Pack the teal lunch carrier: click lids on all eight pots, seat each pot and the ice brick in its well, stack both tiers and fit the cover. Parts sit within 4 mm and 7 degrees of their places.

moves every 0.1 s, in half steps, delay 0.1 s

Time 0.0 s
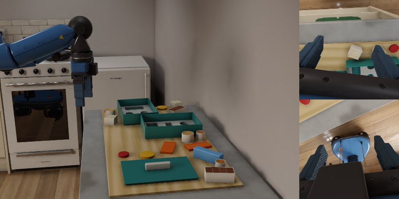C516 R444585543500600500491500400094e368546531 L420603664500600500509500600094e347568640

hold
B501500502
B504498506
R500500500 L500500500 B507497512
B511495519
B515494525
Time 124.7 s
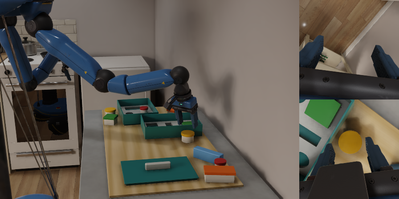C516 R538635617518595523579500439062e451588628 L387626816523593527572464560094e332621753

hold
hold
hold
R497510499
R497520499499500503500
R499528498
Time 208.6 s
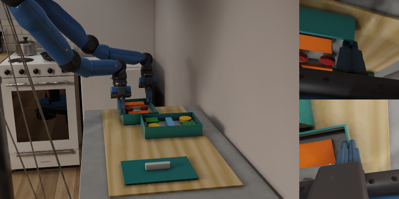C516 R466641675508590457402500481004e414569638 L499641724508590457598500518004e423564722

R500456500 L500454500
R499440498 L498440501
R504438494499494498500 L494440501499494498500
R512448488499486498500 L490448502499486498500
R522464480500482500500 L488462498500482500500
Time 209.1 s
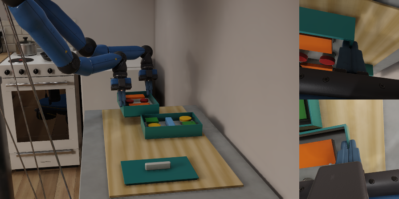C516 R467630674509590457402500479004e413571636 L499630724509590457598500521004e419568720

R530476474500480500500 L493476494500480500500
R535482470500478500500 L495484489500478500500
R540486467500476500500 L494486485500476500500
R547488462502472499500 L493486479499472498500
R554488457499468498500 L492488475499470498500
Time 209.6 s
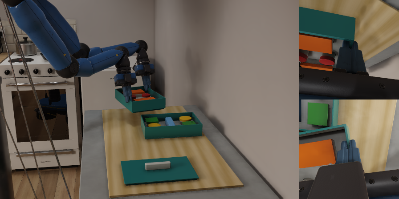C516 R476624667517590460409499459004e413574630 L497624722517590460591501541004e412574717

R560492457500466500500 L492492471499468498500
R564494457500464500500 L490494467500464500500
R563496460502464499500 L490496463500464500500
R565496463502464499500 L490496463499466498500
R564494466500464500500 L492496460499466498500
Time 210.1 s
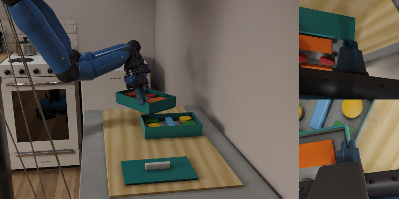C516 R493623655530590468427500432004e415577622 L494623714529590469573500568004e401581710

R565494468500464500500 L490496456499466498500
R564496470502464499500 L491496454499464498500
R562494473502464499500 L492496451499466498500
R561494476500464500500 L491496449499466498500
R561496480500464500500 L492496447499466498500
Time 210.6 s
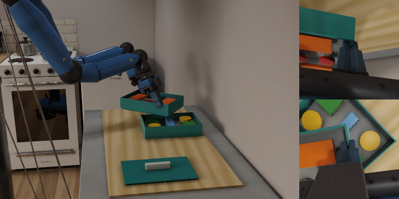C516 R512623646539590480455500411004e420576616 L492623702538590481545500589004e392585703

R559496481501464502500 L493496444499466498500
R558494484501464502500 L496494441498468496500
R555494485501464502500 L498496440498468496500
R553494486501466502500 L500496439498470496500
R546494491501470502500 L500496444498472496500
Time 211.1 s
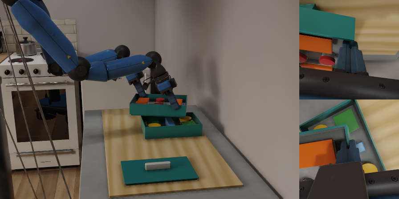C516 R529623640544590495489500401004e429572613 L491623686543590495511500599004e388586697

R536496493501474502500 L501496452498478496500
R524494496501482502500 L500494465498486496500
R513494499501488502500 L499494477498492496500
R503494501 L497496488
R498494501
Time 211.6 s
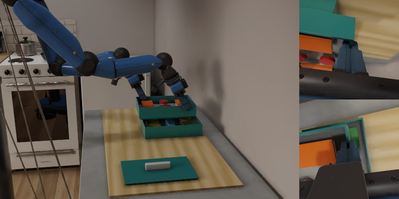C516 R539623638544590505511500401004e436567611 L492623675543590505489500599004e390585692

L497494499
hold
R499496498 L498494496
R504496489 L505496487
R510496478 L513496475
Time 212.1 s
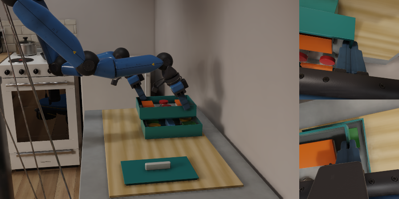C516 R539623638544590505512500401004e437566611 L492623674543590505489500599004e390585692

R518498466 L519498463
R524502459 L525500457
R517508469 L518508466
R506514484 L510514483
R498516496 L501516493
